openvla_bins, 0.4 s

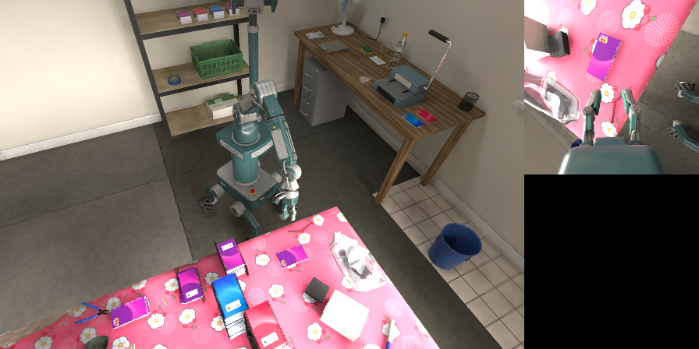R 119 186 1289, -2 96 27, -73 -20 66, 30. Base. Camera 1990, 1 -65 -76

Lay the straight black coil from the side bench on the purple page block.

135 86 128 134 79 147 109 128 128 128
